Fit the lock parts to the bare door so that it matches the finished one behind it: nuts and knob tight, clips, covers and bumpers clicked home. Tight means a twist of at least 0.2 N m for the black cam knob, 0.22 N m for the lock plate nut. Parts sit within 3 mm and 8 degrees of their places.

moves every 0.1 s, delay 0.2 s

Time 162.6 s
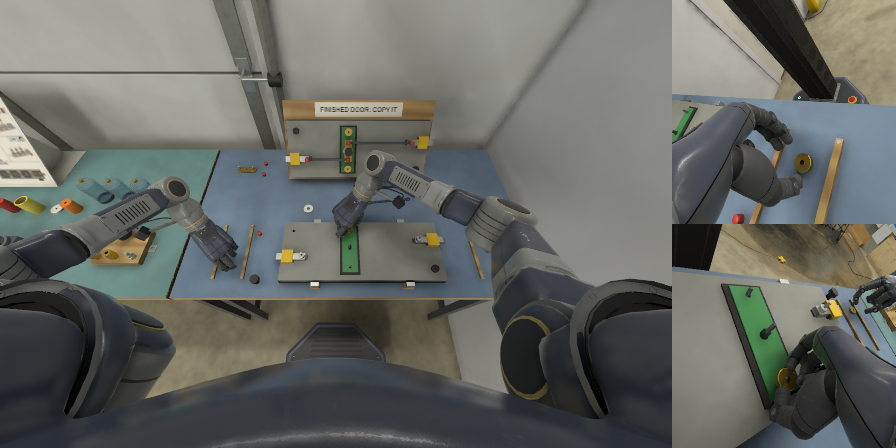C560 R511658337500600500416500445007t516532606i518563607m507543568r490540561l479540555e582592300 L417657312500600500430500571037t515479624i524427625m507427625r490460566l479461560e380573269 E500560

R502499499500540500500i505477486m500500497r500501497l500501498e525512470
R502500499501538500500
R502500499501536500500
R502500499500535501500m500501498r500501499l500501499
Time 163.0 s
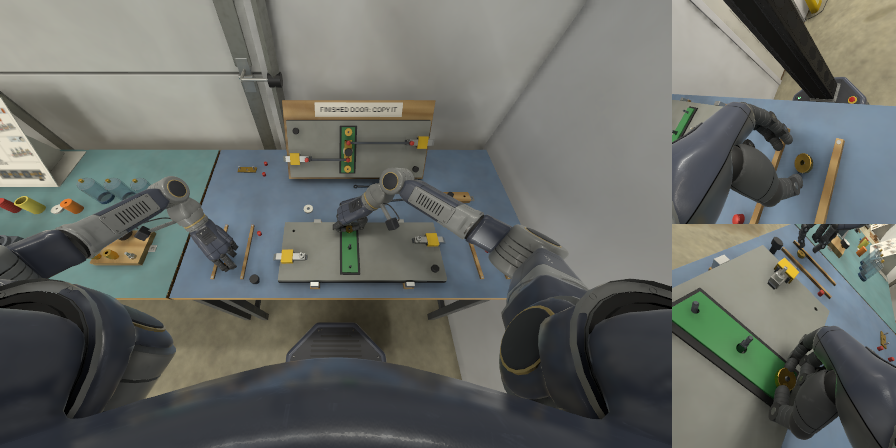C560 R511658337500600500400500502007t517532606i518563607m507543565r490541557l478541552e593598287 L417657312500600500430500571037t515479624i524427625m507427625r490460566l479461560e380573269 E500560

R502500499500534501500e506512478
R502500498500534500500
R501500498500535500500m500501500r499501499
R501499499500529500500
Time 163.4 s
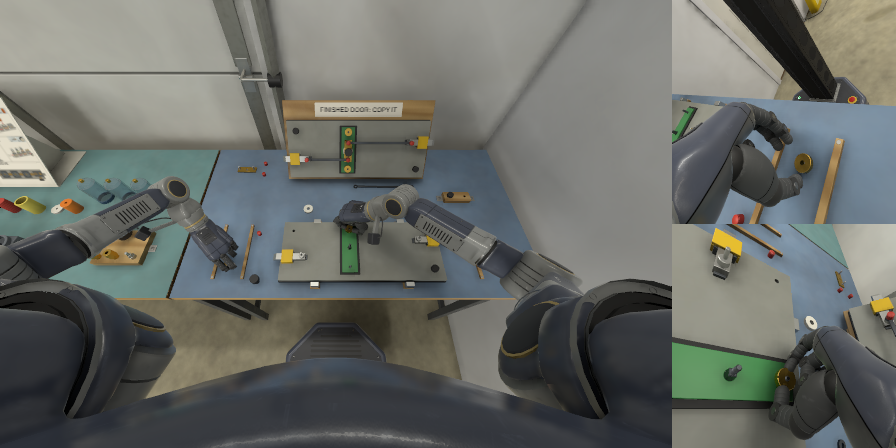C560 R511658337500600500415500552007t517532606i518563607m507544563r490542557l478542552e596604277 L417657312500600500430500571037t515479624i524427625m507427625r490460566l479461560e380573269 E500560

R501499499500515500500
hold
hold
R501499499500514500500
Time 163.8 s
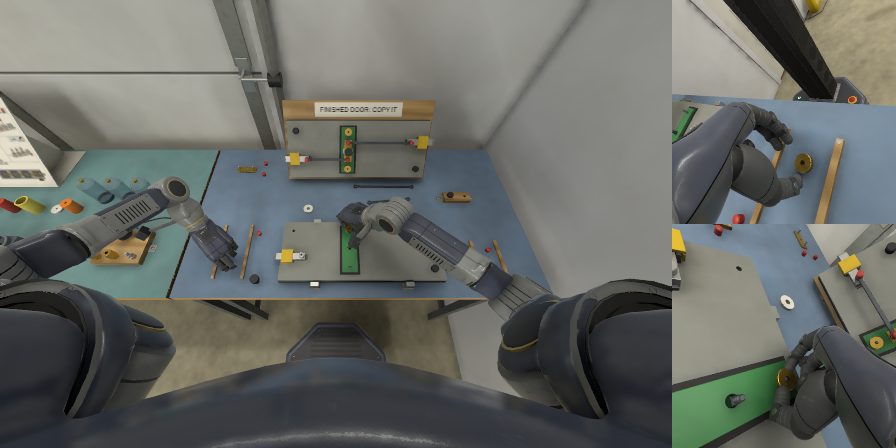C560 R511658337499600500432500573008t516532606i518563607m507545563r490542556l478542551e592611270 L417657313500600500430500571037t515479624i524427625m507427625r490460566l479461560e380573270 E500560

R501499499500527500500
R501499499500532500500
R501499498501530499500
R501499499501519499500
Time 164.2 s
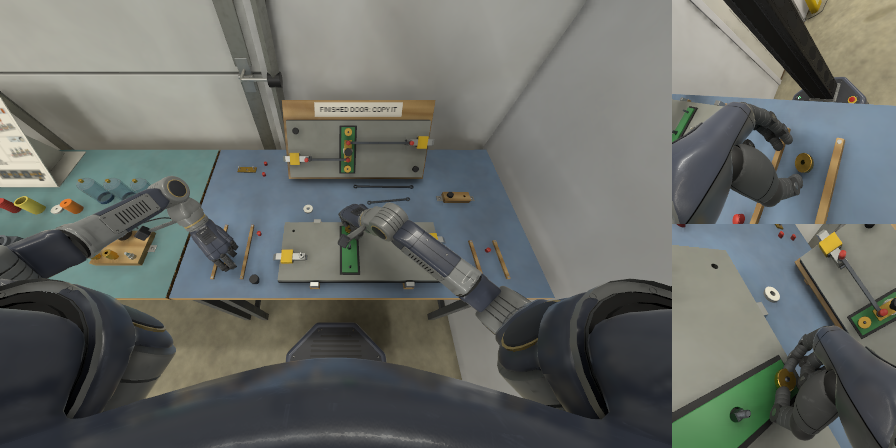C560 R511658337499600500458500591008t515531606i518563607m507545563r490542556l478542551e582618263 L417657313500600500430500571037t515479624i524427625m507427625r490460566l479461560e380573269 E500560

R502499499t507522487r500501500l500500499
hold
hold
R501499499500514500500e489504501
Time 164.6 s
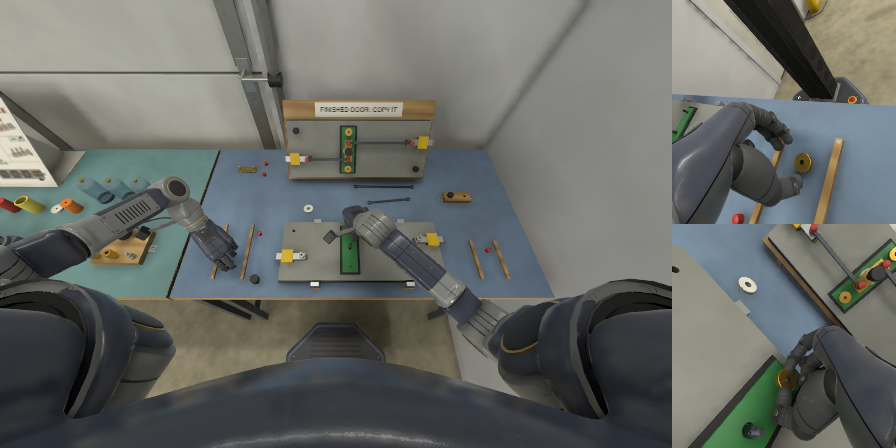C560 R511658337500600500474500596008t515531606i518563607m507545563r490543556l478542551e578621260 L417657313500600500430500571037t515479624i524427625m507427625r490460566l479461560e380573269 E500560

R501499499500528500500
R501499498500532500500
R501499499500530500500
R501499499500519500500
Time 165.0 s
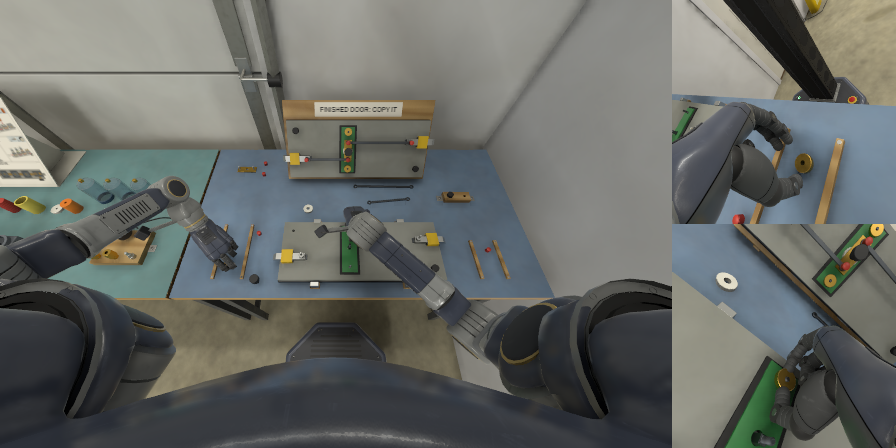C560 R511658337500600500506500600008t516531606i518563607m507545563r490543556l478542551e570623261 L417657313500600500430500571037t515479624i524427625m507427625r490460566l479461560e380573270 E500560

R501498499501507500500
hold
R502499499500501500500
R502499499500503500500
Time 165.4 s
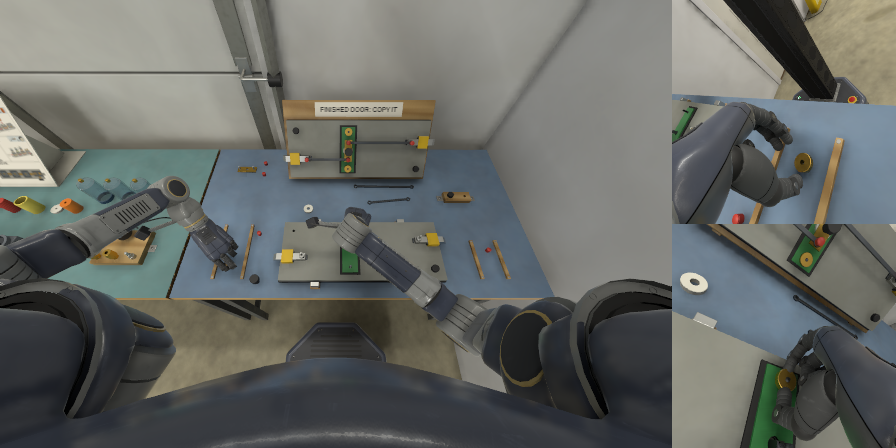C560 R511658337500600501522499598008t514531606i518563607m507545563r490543556l478542551e568623263 L417657312500600500430500571037t515479624i524427625m507427625r490460566l479461560e380573269 E500560

R502499499500514500500t508523486e496496516
R502499499500525500500
R501499499500531500500
R501499499500530500500
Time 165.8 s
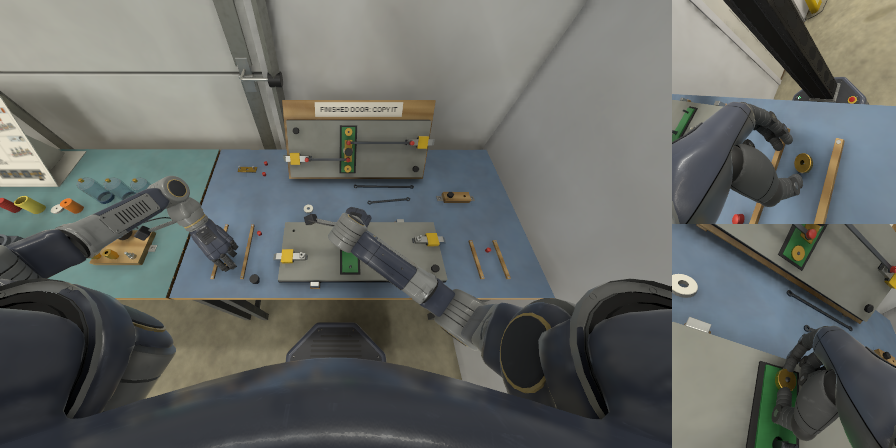C560 R511658337500600500540500592008t513531606i519563607m507545563r490543556l478542551e566622268 L417657313500600500430500571037t515479624i524427625m507427625r490460566l479461560e380573269 E500560

R502499499500519500500t511523486i504478487
hold
hold
R503499499499494500500t510518491i503482491
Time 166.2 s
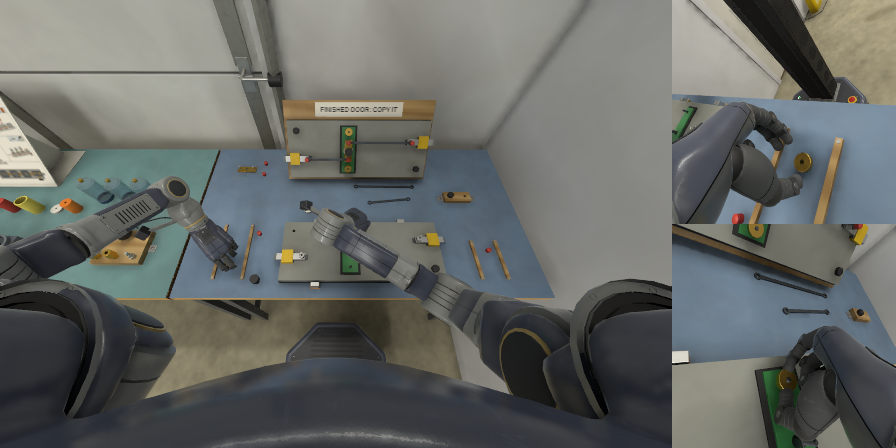C560 R511658336500600501563499578007t512532606i519563607m507545563r490543556l478542551e561620274 L417657312500600500430500571037t515479624i524427625m507427625r490460566l479461560e380573269 E500560

R503499499499487500500t504507497i501493497
R503499499500491500500t499499500i501500500
Rt499498500i501502500
R502497499t498497500i500503499e503498503
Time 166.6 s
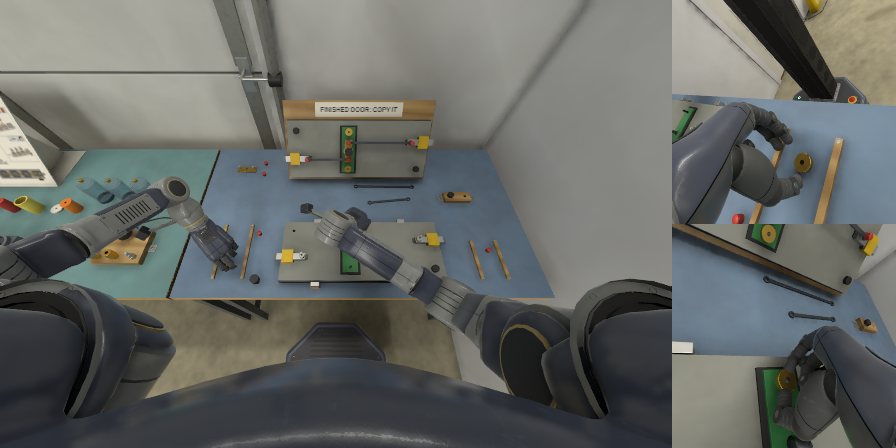C560 R512658337500600500553500585009t513530607i518564608m507545563r490543556l478542551e563621272 L417657312500600500430500571037t515479624i524427625m507427625r490460566l479461560e380573269 E500560

R501495499t499496499i500504499
R500490499500499501500t501492500i498507499m500499505r500498503l501499504
R500486498t504494500m500500506r500497504l500499503
R501490498i499503500m500500506r500498506l501498506
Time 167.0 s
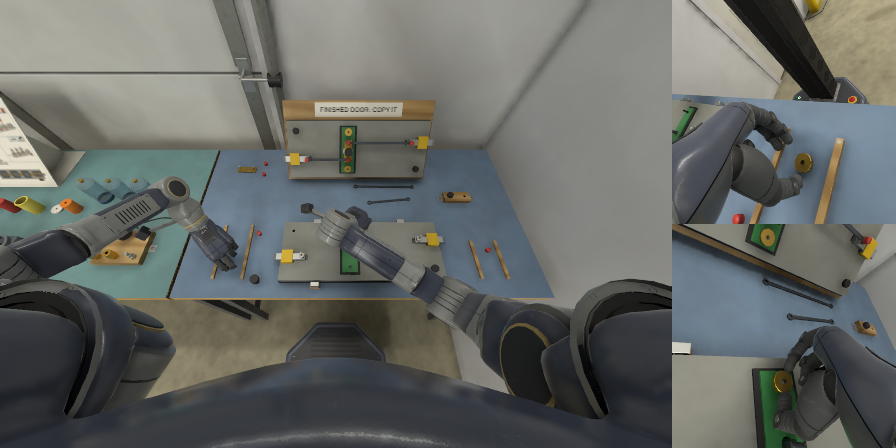C560 R512656337500600500553500585016t511525606i518568607m507545564r490543556l478541551e563620273 L417657312500600500430500571037t515479624i524427625m507427625r490460566l479461560e380573269 E500560

Rt504500500m500500506r500499503l500499503
Rr500500502
Rm500499504r500500502l500500502
Rl501500502
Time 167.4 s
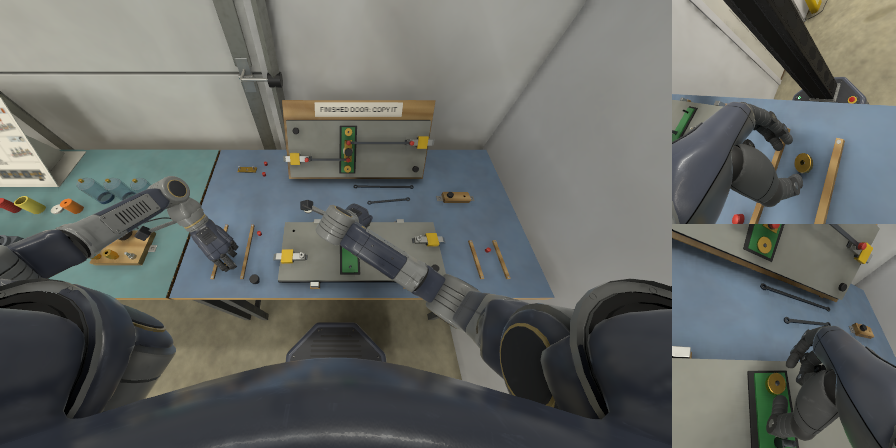C560 R512653336500600500553500585021t516522607i517572607m507544572r490540562l478540556e563620273 L417657312500600500430500571037t515479624i524427625m507427625r490460566l479461560e380573269 E500560

Ri499500500r500500502 L499501498
Rr500500502l501500502 L497504496500499500500
Rr500500502 L498508497
Rr500500502 L500510498
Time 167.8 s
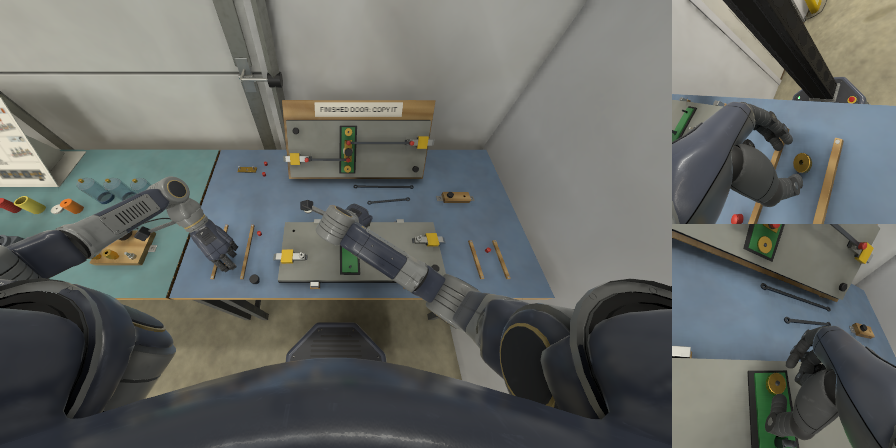C560 R512653336500600500553500585020t516522607i517571607m507544574r490540564l479539558e563620273 L416658312500600500429500571037t515479624i524427625m507427625r490460566l479461560e380574269 E500560

R501499499 L501511499
L501510499
L501507499
L501505499
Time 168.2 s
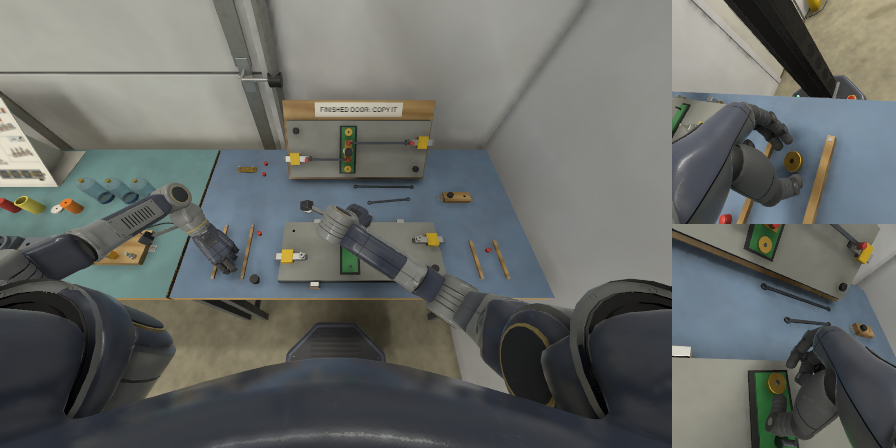C560 R512653336500600500553500585020t516522607i517571607m507544574r490540566l479539559e563620273 L416663312500600500429500571037t515479624i524427625m507427625r490460566l479461560e381577269 E500560

hold
hold
hold
Lt500495500i500504500m500505500
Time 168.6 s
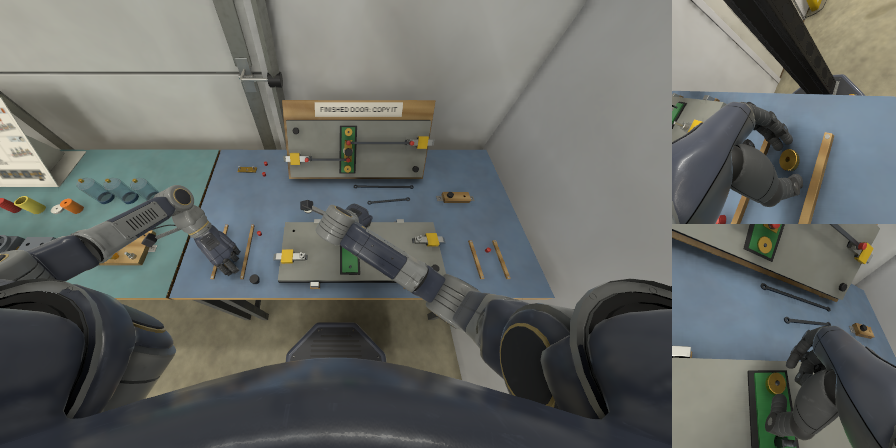C560 R512653336500600500553500585020t516522607i517571607m507544574r490540566l479539559e563620273 L416664312500600500429500571037t515479624i524427625m507427625r490460566l479461560e382577269 E500560

hold
Li500504500
Lt500496500i500504500m500505500
Lt500496500i500504500m500505500
Li500504500m500505500
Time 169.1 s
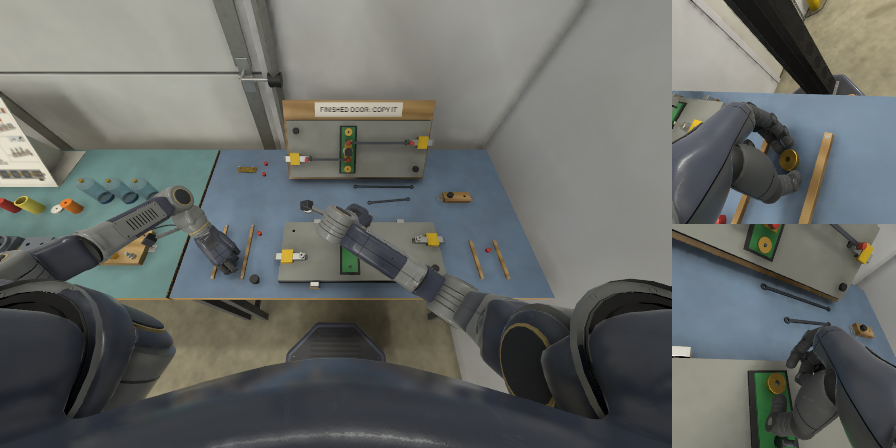C560 R512653336500600500553500585020t516522607i517571607m507544574r490540566l479539559e563620273 L416664312500600500429500571027t515474624i524432625m507432625r490460566l479461560e382577269 E500560

Lt500496500i500504500m500505500
Lt500501500i500504500m499500500
Li500504500
Li500505500m500499500
Lt500498500i500501500m500501500
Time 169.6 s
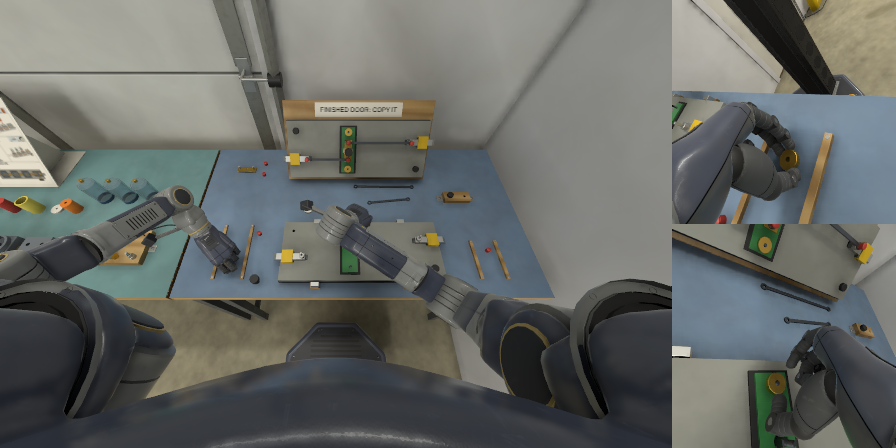C560 R512653336500600500553500585020t516522607i517571607m507544574r490540566l479539559e563620273 L416664312500600500429500571021t515472625i524437625m506436626r490460566l479461560e382577269 E500560

Lt501493499i500501499m500503499r500500499l500500499
Lr500500497l500500497
Li499502499m500503499
Lt500494498i499504499m500504499r500500497
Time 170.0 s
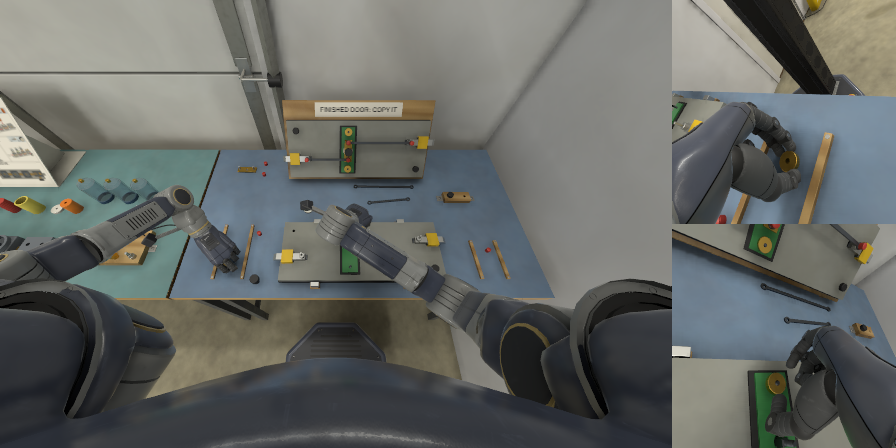C560 R512653336500600500553500585020t516522607i517571607m507544574r490540566l479539559e563620273 L416664312500600500429500571019t515472624i524438625m506437625r490460565l478461559e382577269 E500560

Lt500493498r500500497l501499498
Lt500492498l501499498
Lm500504498r500500497l501499498
Lr500500497l500499498
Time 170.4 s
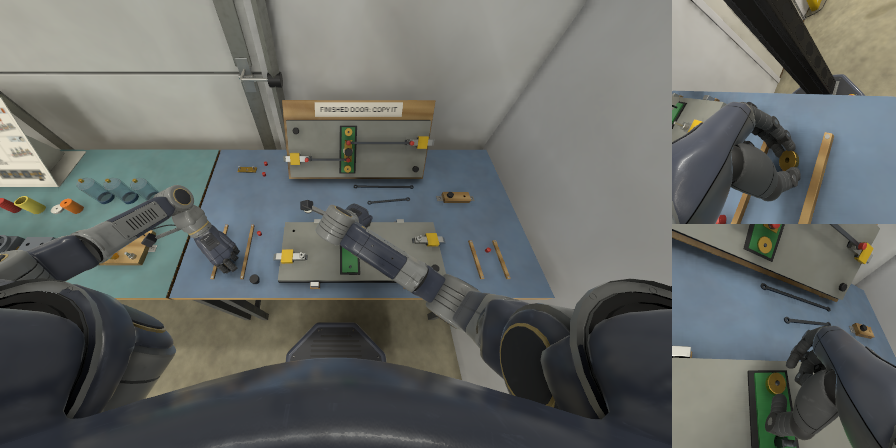C560 R512653336500600500553500585020t516522607i517571607m507544574r490540566l479539559e563620273 L416664312500600500429500571018t515471624i523439625m506437625r490460561l479460556e382577269 E500560

R501494499t499495499i499505500 L501498499t500491498i500504499m500505498l500500498
R501484499 L501495499r500499498l500500498
R507478499500496500500t500496500 L501490499l500499498
R518477499500489500500 L501486499i499504499r500499499l500499498
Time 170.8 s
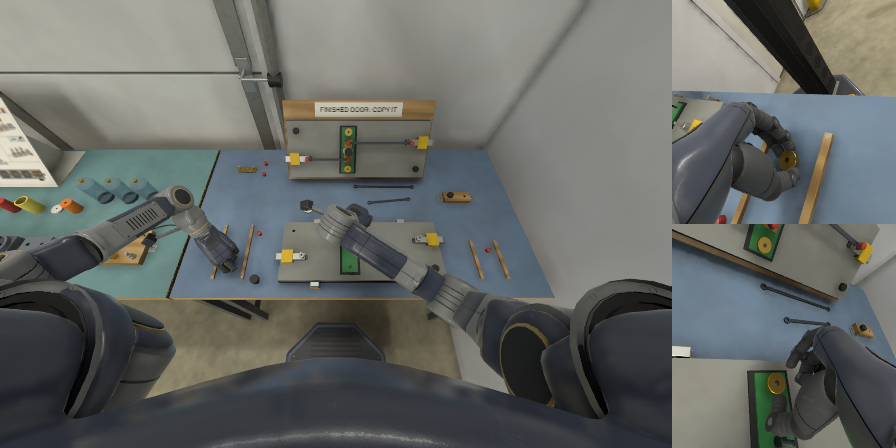C560 R512651336500600500553500585023t516520606i516574607m507544574r490540566l479539559e563620275 L416664312500600500429500571018t515471624i524439625m506437625r490460558l479459553e381577269 E500560

R530482498500481500500 L501483499r499499499e496489501
R538489498500476500500e506515447 L501480499t501490498
R542493498500473500500e487516435 L501479499r499499499
R544495498500472499500e476511443 L503478499500499500500r500499499
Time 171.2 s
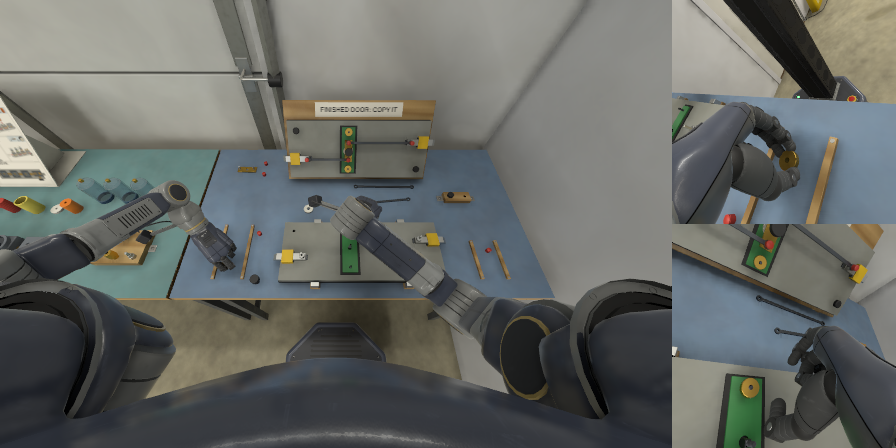C560 R521642336500600500534500594027t516518607i516576607m507544574r490540566l479539559e568623261 L416657312500600500429500571018t515471624i524439625m506437625r490459557l478459551e380572268 E500560

R544497498500472499500 L506478499500497500500i499505498m500506498
R545499499501471500500 L510478499500495500500t500490497r500499499
R551501499501467500500 L525477498500487500500t500489497
R556501499500464499500 L541477497500478500500e496497487
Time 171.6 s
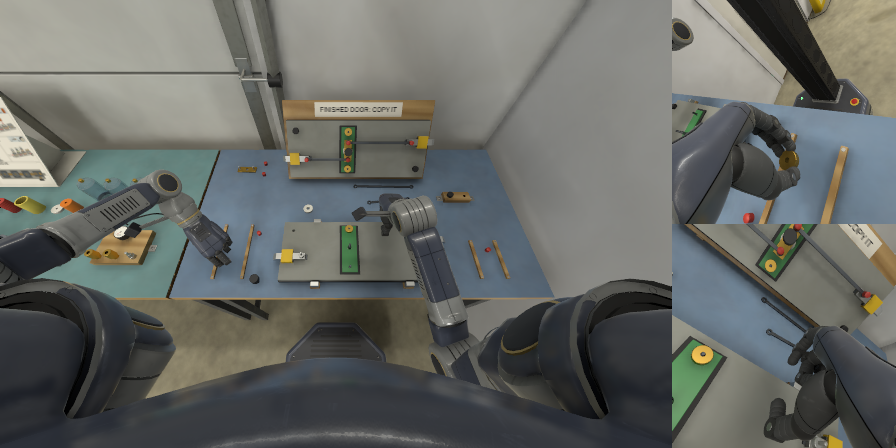C560 R539641336500600499492501600027t516518607i516576607m507544574r490540566l479539559e558626244 L417648312500600500427500569017t515471625i524439625m506437625r490458556l478459551e378568267 E500560

R550499498500467500500 L552483496500472500500t501489497e497501487
R541499498500473500500 L556491496500469499500e498505487
R532500498500479500500 L557497495501469499500e500508491
R525499498500483500500 L556500495501469500500e501507497
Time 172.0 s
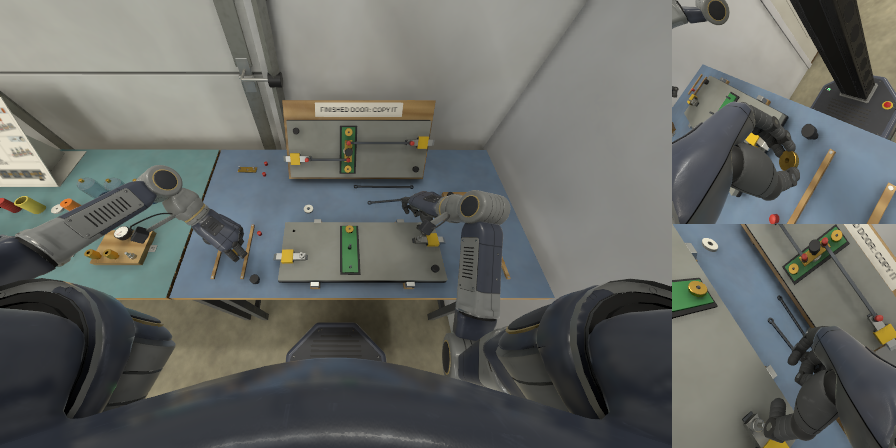C560 R561641336500600500446500584027t516518607i516576607m507544574r490540566l479539559e572624248 L435640311499600500408499540017t515470624i524439625m506437625r490457556l478459551e376568261 E500560

R514499498500490500500 L553500496501470499500e503505505
L550500497501472499500
L548500496501474499500e507514514
L546499495501475499500e513533509
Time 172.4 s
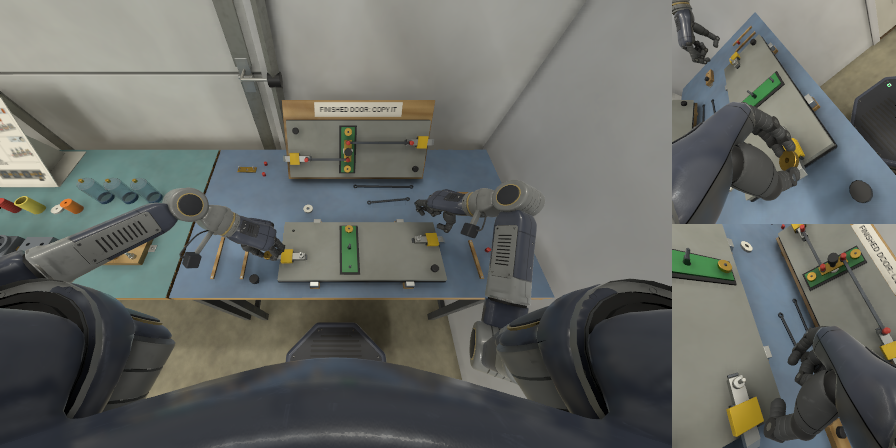C560 R570641335500600500430500571027t516518607i516576607m507544574r490540566l479539559e579621251 L459640309499600500400499495017t515470624i524439625m506437625r490457556l478459551e377570263 E500560

L546499496501475499500e520548506
L547499496502475499500e533559506
L549499497502473500500
L551500498501472500500
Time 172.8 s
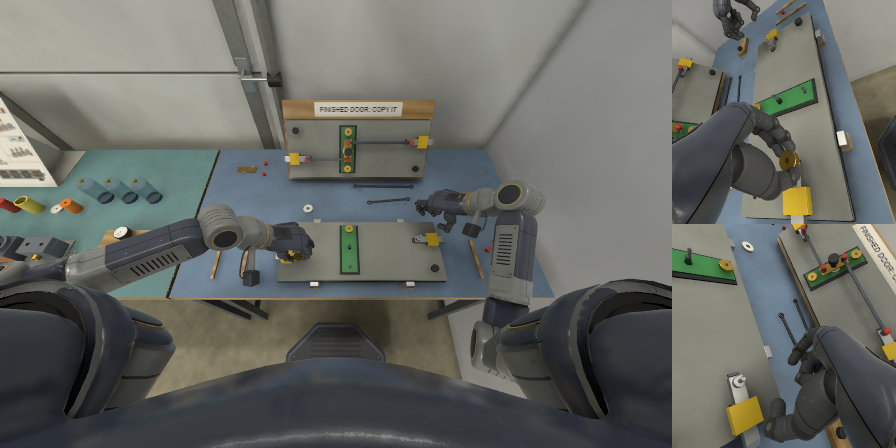C560 R570641335500600500430500571027t516518607i516576607m507544574r490540566l479539559e579621251 L479640308500600501409500458017t515470624i524439625m506437625r490457556l478459551e386589267 E500560

L552502497501471499500
L546505496501474499500
L536508495501479500500
L524513496500486501500
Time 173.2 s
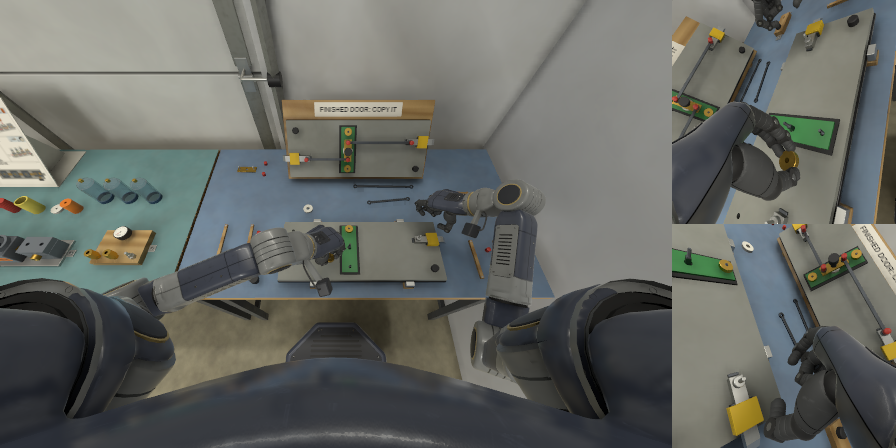C560 R570641335500600500430500571027t516518607i516576607m507544574r490540566l479539559e579621251 L502640307501600502434502425017t515470624i524439625m506437625r490457556l478459551e414615267 E500560

L512518497500492500500
L504515498
hold
hold
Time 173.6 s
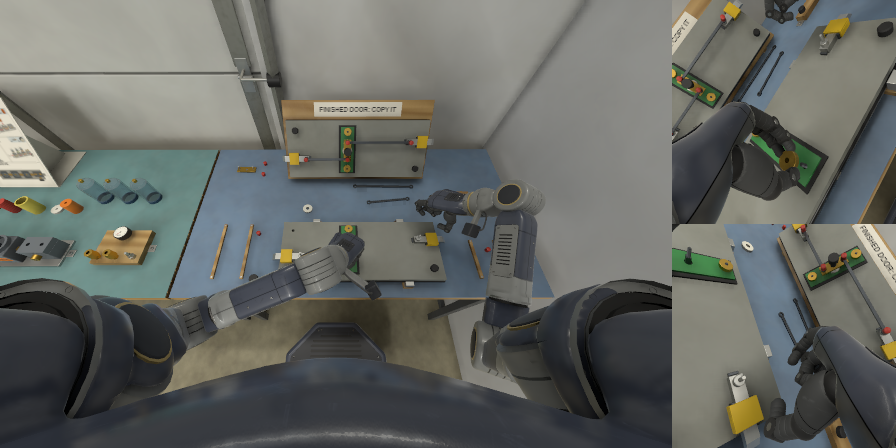C560 R569641335500600500430500571027t516518607i516576607m507544574r490540566l479539559e578621251 L510646306500600502450502414017t515470624i524439625m506437625r490457556l478459551e424621263 E500560

hold
L500500499
hold
Li500504500
R498499499
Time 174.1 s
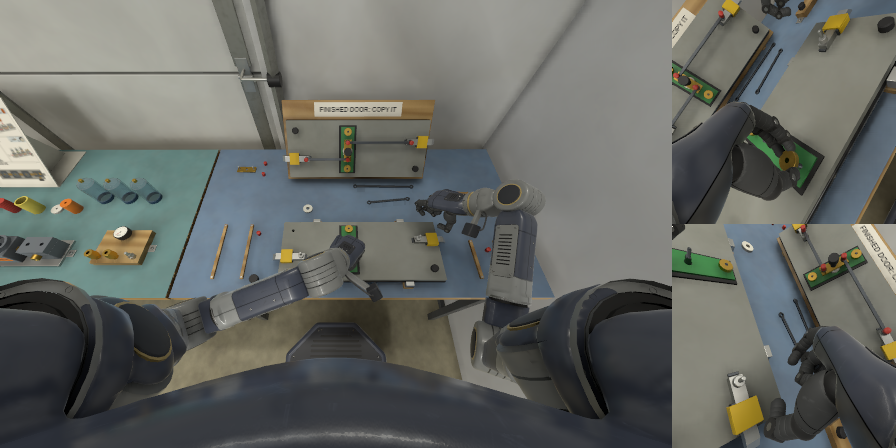C560 R570641335500600500430500571027t516518607i516576607m507544574r490540566l479539559e579621251 L511647306500600502450502414017t515470624i524439625m506437625r490457556l478459551e424621263 E500560

hold
hold
hold
L499501499501499499500
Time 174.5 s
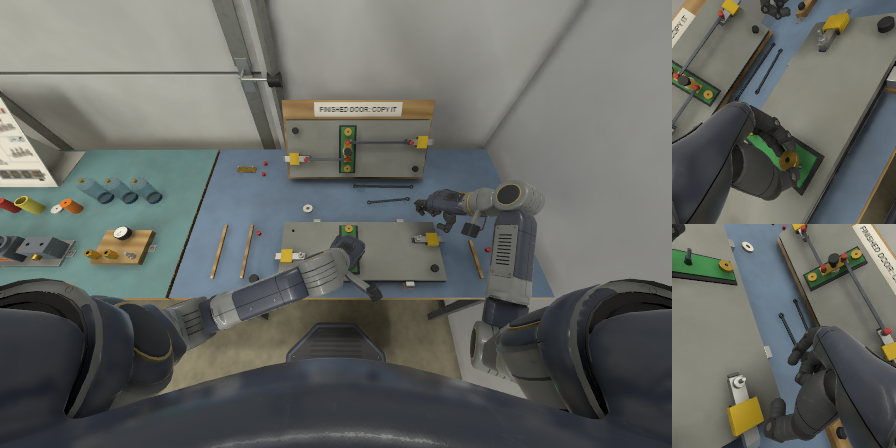C560 R569641335500600500430500571027t516518607i516576607m507544574r490540566l479539559e579621251 L511647306500600502449502414017t515470624i524439626m506437625r490457556l478459551e424621263 E500560

L498504499501499498500
L498504499
L499503499500500499500
L500504499
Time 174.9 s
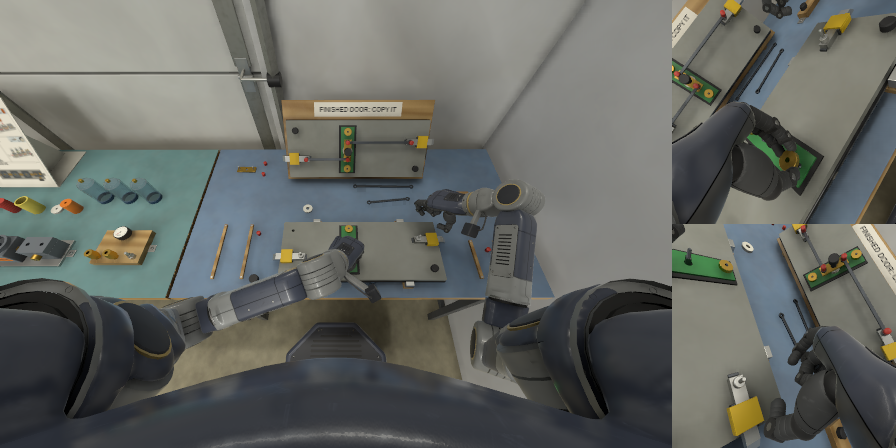C560 R569641335500600500430500571027t516518607i516576607m507544574r490540566l479539559e579621251 L510649306502600503450504413017t515470624i524439626m506437625r490457556l478459551e422620264 E500560

L499505499
L499503499
hold
hold
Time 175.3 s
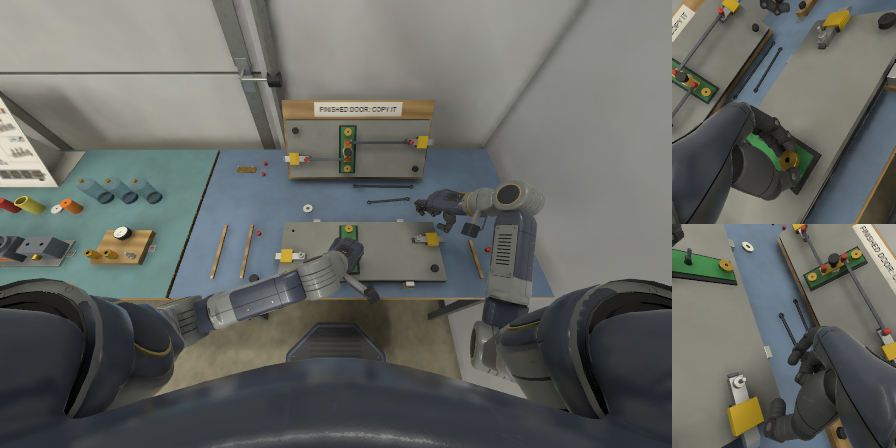C560 R569641335500600500430500571027t516518607i516576607m507544574r490540566l479539559e579621251 L510650306502600503450504413017t515470624i524439626m506437625r490457556l478459551e421619264 E500560

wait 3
L499500498
hold
L499499499
L499499499
Lt501489497i499505498
L499501499
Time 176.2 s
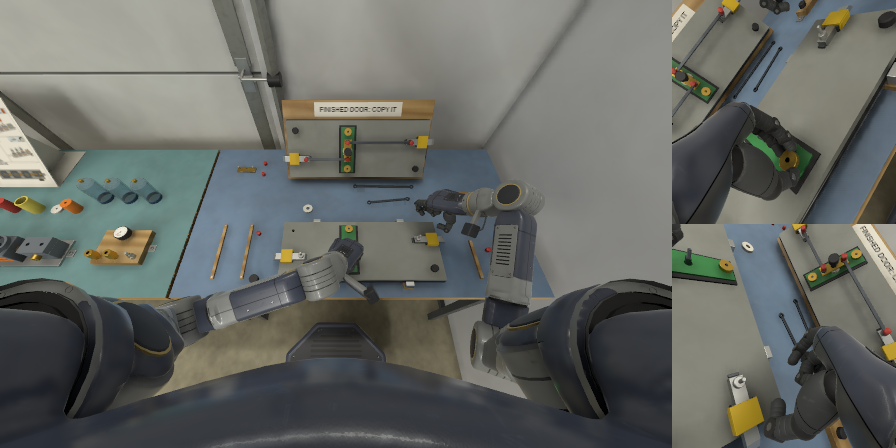C560 R569641335500600500430500571027t516518607i516576607m507544574r490540566l479539559e579621251 L510650306503600503450504413017t515470624i524439626m506437625r490457556l478459551e421619264 E500560

L499503499
L499504499
L499504499
L499503499500504500500
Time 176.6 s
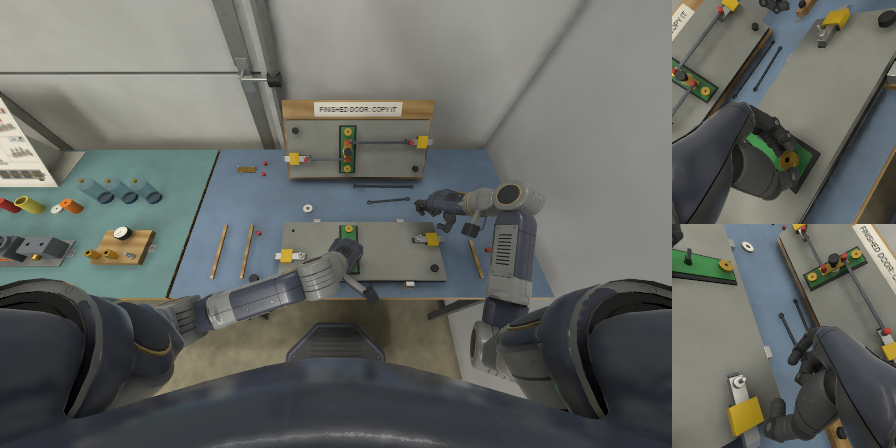C560 R569641335500600500430500571027t516518607i516576607m507544574r490540566l479539559e579621251 L510651306503600503450504413017t515470624i524439625m506437625r490457556l478459551e421619264 E500560

L499501499500512500500
L499500499500523500500
L499501499500534500500
L498500499500538500500
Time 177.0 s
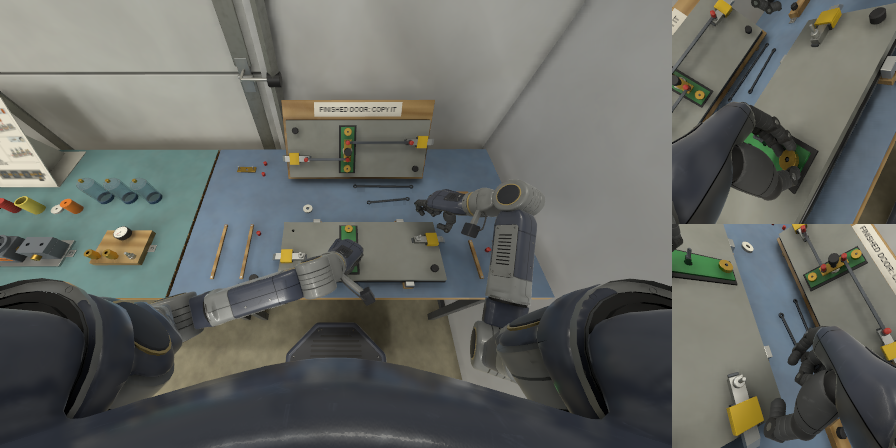C560 R569641335500600500430500571027t516518607i516576607m507544574r490540566l479539559e578621251 L510652306503600503439504420017t516470624i524439625m506437625r490457556l478459551e415615269 E500560

L498500499500536499500
L499500499499533499500
L499500498499530500500
L499500498500530500500
